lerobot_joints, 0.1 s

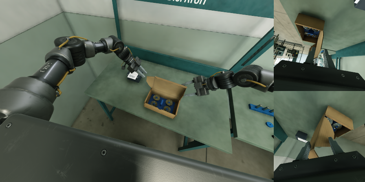R joints 84 48 -104 96 -38 15 23, 556 -204 194, 11 64 -76, -86 -32 -39, 61. L joints 82 22 -101 60 -45 43 40, 623 81 205, -13 -75 -64, 98 -17 0, 28. Torso joints 903. Base. Camera 120 16 727, 55 13 -82, 23 -97 0
{"right_j1.pos": 84.1, "right_j2.pos": 48.0, "right_j3.pos": -104.1, "right_j4.pos": 96.4, "right_j5.pos": -37.6, "right_j6.pos": 15.2, "right_j7.pos": 23.3, "right_grip.pos": 55, "left_j1.pos": 81.6, "left_j2.pos": 22.3, "left_j3.pos": -100.6, "left_j4.pos": 59.9, "left_j5.pos": -44.8, "left_j6.pos": 42.5, "left_j7.pos": 40.1, "left_grip.pos": 26, "t1.pos": 902.8, "forward.pos": 0.0, "left.pos": 0.0, "turn_left.pos": 0.0}

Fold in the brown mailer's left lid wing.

{"right_j1.pos": 84.0, "right_j2.pos": 48.0, "right_j3.pos": -104.1, "right_j4.pos": 96.3, "right_j5.pos": -37.5, "right_j6.pos": 15.2, "right_j7.pos": 23.3, "right_grip.pos": 55, "left_j1.pos": 81.0, "left_j2.pos": 20.1, "left_j3.pos": -101.8, "left_j4.pos": 57.3, "left_j5.pos": -43.8, "left_j6.pos": 43.6, "left_j7.pos": 38.3, "left_grip.pos": 28, "t1.pos": 902.7, "forward.pos": 0.0, "left.pos": 0.0, "turn_left.pos": 0.0}
